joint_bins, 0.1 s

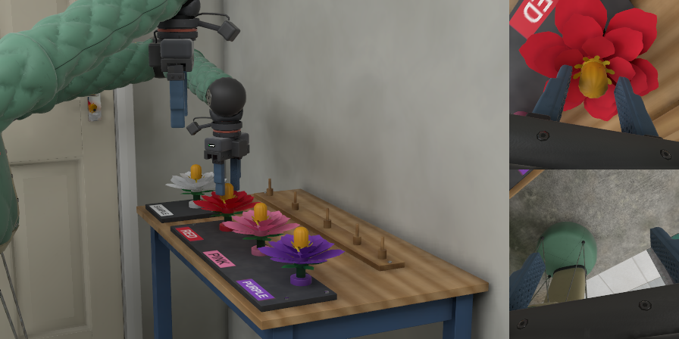R joints 115 72 -85 124 -67 108 -123, 548 -372 362, 0 0 -100, 0 -100 0, 110. L joints 100 49 -101 124 94 -84 -144, 627 161 111, 0 0 -100, 61 79 0, 46. Torso joints 542. Camera 612 -1721 565, 4 98 -21, 100 -4 -1

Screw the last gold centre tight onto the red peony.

129 128 128 127 129 129 128 255 131 128 128 128 131 127 128 106 126
